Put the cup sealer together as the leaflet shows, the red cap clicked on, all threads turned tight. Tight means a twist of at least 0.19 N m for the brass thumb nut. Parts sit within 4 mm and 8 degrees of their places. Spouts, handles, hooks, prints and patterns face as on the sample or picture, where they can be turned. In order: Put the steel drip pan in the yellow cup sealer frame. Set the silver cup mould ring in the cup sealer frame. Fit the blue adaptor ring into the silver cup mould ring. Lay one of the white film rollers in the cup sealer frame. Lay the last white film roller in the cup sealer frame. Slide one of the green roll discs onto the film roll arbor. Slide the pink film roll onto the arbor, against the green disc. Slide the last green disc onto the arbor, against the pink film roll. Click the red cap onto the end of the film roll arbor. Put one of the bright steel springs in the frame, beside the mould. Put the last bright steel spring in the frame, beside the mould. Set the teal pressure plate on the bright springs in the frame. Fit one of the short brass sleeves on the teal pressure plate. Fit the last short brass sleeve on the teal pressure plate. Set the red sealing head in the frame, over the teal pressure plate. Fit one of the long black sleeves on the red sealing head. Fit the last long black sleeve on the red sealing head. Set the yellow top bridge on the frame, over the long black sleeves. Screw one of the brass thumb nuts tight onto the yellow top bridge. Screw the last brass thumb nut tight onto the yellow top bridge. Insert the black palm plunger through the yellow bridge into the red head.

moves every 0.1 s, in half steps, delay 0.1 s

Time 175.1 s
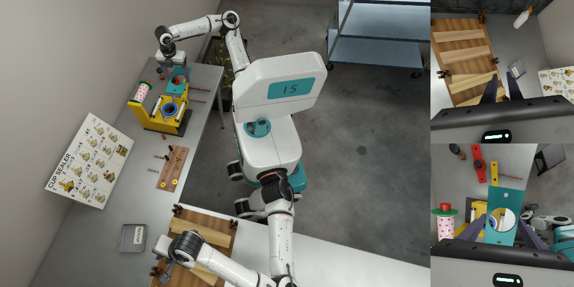C562 R426730459500600501598500478091e493675490 L433726257450586491418457536025e529699234

R422488430499506501500
R431502439499506501500
R444514454500506503500
R470522476
R490522495
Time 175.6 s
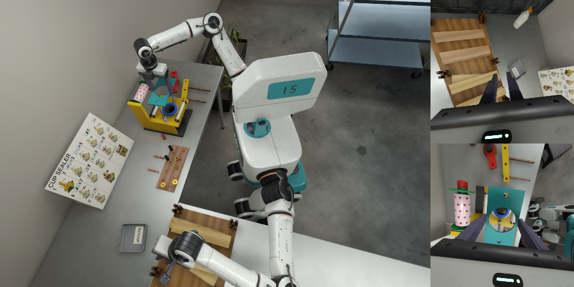C562 R410732445500600501597500474091e478667475 L433726256451586491418457536025e529699234

hold
hold
R501498501
hold
hold
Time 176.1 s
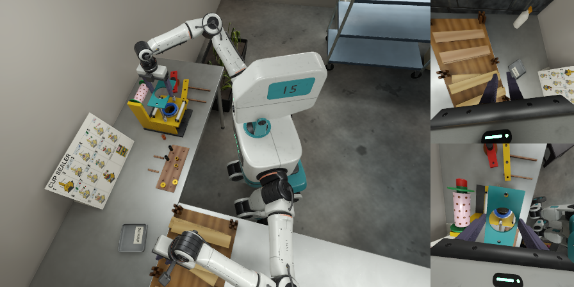C562 R410734445500600501597501474091e479667476 L433726257450586491418456536025e529699234

hold
hold
hold
R500506500
R501516501499498499500
